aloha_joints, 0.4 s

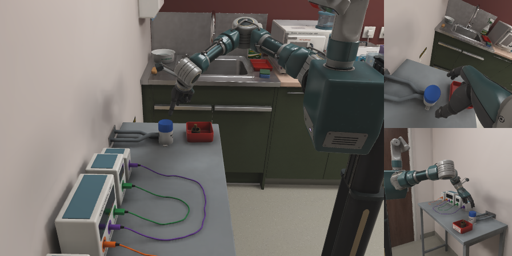R joints 110 47 -118 108 67 -99 157, 553 -269 162, 30 -2 -95, -4 -100 0, 91, tips 15 -6 124, 24 100 126, 6 100 125, -10 40 66, -22 39 59. Torso joints 717. Base. Camera 353 921 685, 9 -89 -45, -99 -11 2
[1.921, 0.820, -2.065, 1.880, 1.172, -1.729, 2.732, 0.94, 0.015, -0.006, 0.124, 0.024, 0.100, 0.126, 0.006, 0.100, 0.125, -0.010, 0.040, 0.066, -0.022, 0.039, 0.059, 0.717, 0.000, 0.000, 0.000]

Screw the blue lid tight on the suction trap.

[1.942, 0.864, -2.071, 1.962, 1.105, -1.707, 2.724, 0.95, 0.015, -0.005, 0.124, 0.024, 0.100, 0.126, 0.007, 0.100, 0.125, -0.010, 0.040, 0.066, -0.021, 0.040, 0.059, 0.717, 0.000, 0.000, 0.000]
